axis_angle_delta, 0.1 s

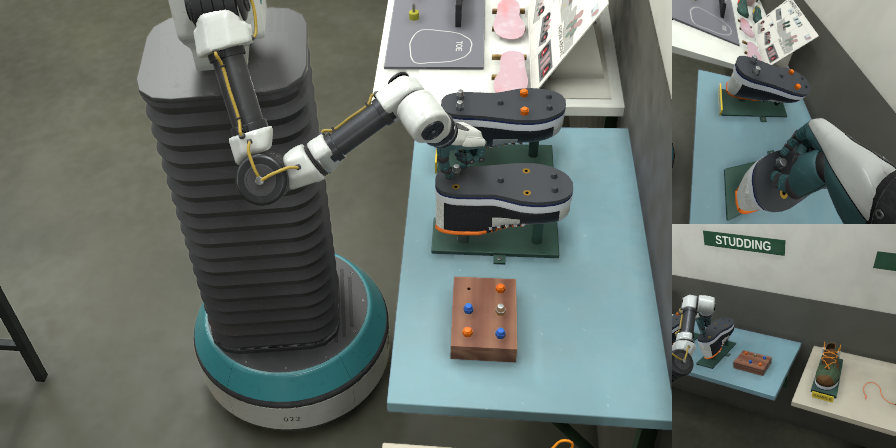R 436 -294 180, 0 0 -100, 76 65 0, 14, tips 15 27 124, 15 67 125, 6 43 74, -10 40 66, -22 39 59. Base. Camera 264 -1600 1338, -4 71 -70, 100 -2 -8

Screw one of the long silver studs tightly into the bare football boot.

position: 0.0 0.0 0.0; gripper: 0.9; thumb: 0.0 0.5 0.0; index: 0.0 -0.4 0.0; middle: 0.0 0.0 0.0; ring: 0.0 0.0 0.0; little: 0.0 0.0 0.0
base: 0.0 0.0 0.0
